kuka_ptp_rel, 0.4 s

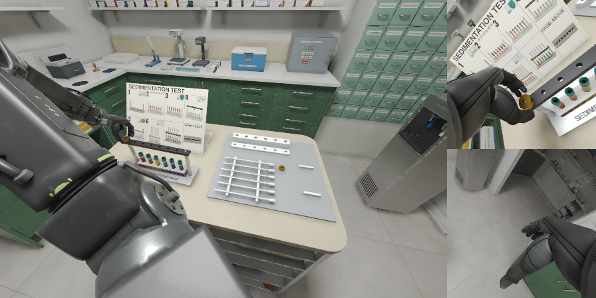R joints 4 124 5 133 83 -64 82, 415 -340 1117, 0 0 -100, 88 -48 0, 81, tips 13 -10 103, 18 89 104, 3 90 105, -11 90 102, -24 88 86. L joints 27 141 -98 96 23 25 100, 97 703 1021, 0 0 -100, -77 -63 0, 33, tips 12 -17 104, 20 -62 105, 5 -62 105, -8 -34 55, -18 -33 50. Torso joints 723. Base. Head 54 41. Camera 101 69 1401, 45 61 -65, 80 -59 0

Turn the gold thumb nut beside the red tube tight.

L: PTP_REL {A1 0.22, A2 -0.16, A3 -0.16, A4 0.00, A5 0.01, A6 -0.16, A7 -0.18}
L: GRIP(19.6)
L: SET_thumb({thumb_x -0.1, thumb_y -9.2, thumb_z 0.0})
L: SET_index({index_x 0.0, index_y 8.6, index_z 0.0})
L: SET_middle({middle_x 0.0, middle_y 8.1, middle_z 0.0})
